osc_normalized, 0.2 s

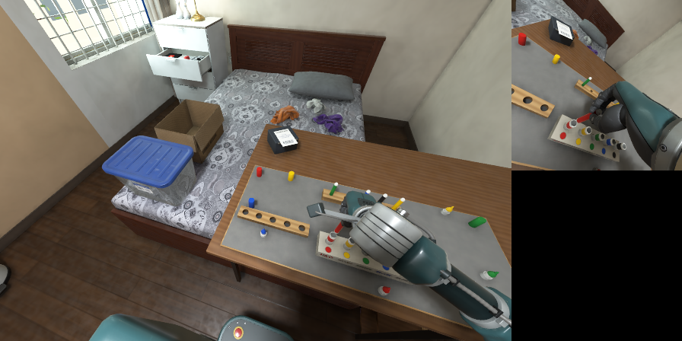R 427 -129 976, 10 -6 -99, 99 -7 11, 1, tips 15 39 123, 23 52 124, 5 58 125, -10 43 56, -22 42 50. Base. Camera 127 20 1445, 63 20 -75, 31 -95 0

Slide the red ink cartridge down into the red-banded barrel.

[0.030, -0.017, -0.032, -0.028, -0.023, -0.001, 1.00, 0.000, 0.000, 0.000, 0.000, 0.000, 0.000, 0.000, 0.000, 0.000, 0.000, 0.000, 0.000, 0.000, 0.000, 0.000, 0.000, 0.000, 0.000]
